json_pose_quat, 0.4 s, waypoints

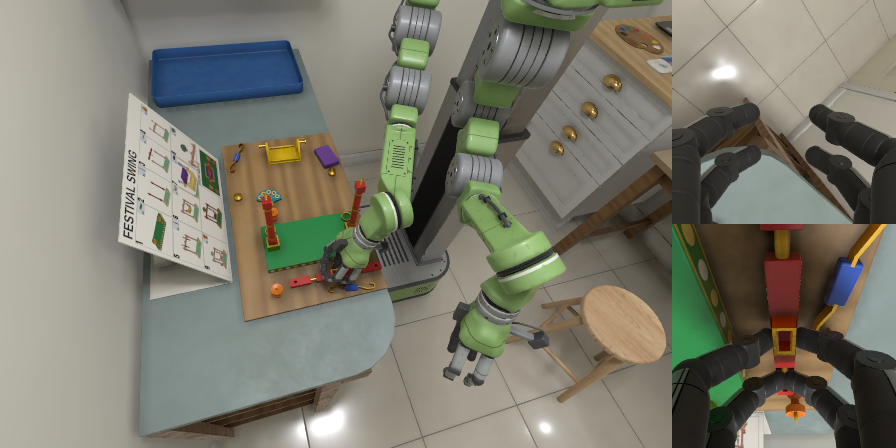R 439 341 48, 43 0 -90, 1 100 0, 10, tips 18 -12 146, 18 14 146, -18 5 145, -18 -5 145. L 281 626 178, 14 31 -94, 63 70 33, 36, tips 18 26 147, 18 -26 146, -18 -26 146, -18 26 146. Base. Camera 579 673 813, -21 -51 -84, -96 27 8
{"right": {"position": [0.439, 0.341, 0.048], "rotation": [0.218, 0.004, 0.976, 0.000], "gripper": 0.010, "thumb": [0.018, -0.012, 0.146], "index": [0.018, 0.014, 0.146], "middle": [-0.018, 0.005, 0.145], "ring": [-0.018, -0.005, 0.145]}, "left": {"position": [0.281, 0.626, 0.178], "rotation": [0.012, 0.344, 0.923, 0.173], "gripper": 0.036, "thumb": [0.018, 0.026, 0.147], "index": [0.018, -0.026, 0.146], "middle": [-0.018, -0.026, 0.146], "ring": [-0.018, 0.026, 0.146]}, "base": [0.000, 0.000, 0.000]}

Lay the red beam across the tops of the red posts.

{"right": {"position": [0.453, 0.304, 0.193], "rotation": [0.218, 0.001, 0.976, -0.002], "gripper": 0.000, "thumb": [0.018, 0.005, 0.138], "index": [0.018, -0.011, 0.134], "middle": [-0.018, -0.016, 0.132], "ring": [-0.018, 0.017, 0.132]}, "left": {"position": [0.280, 0.626, 0.178], "index": [0.018, -0.027, 0.146], "middle": [-0.018, -0.025, 0.147], "ring": [-0.018, 0.025, 0.147]}}
